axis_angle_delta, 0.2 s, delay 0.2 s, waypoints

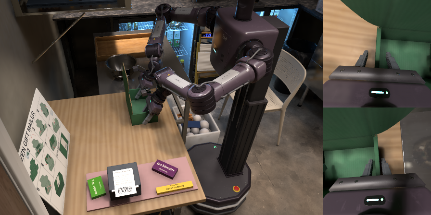R 517 -148 37, 51 1 -86, 1 -100 0, 24. L 513 49 37, 51 0 -86, 0 -100 1, 53. Base. Camera 679 1021 955, -19 -73 -65, -97 23 3

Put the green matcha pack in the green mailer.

right position: -0.1 -0.1 3.0; rotation: -0.27 0.90 -0.35 1.3
left position: -0.1 0.0 3.0; rotation: 0.16 0.86 0.49 1.1; gripper: 9.3
base: 0.0 0.0 0.0
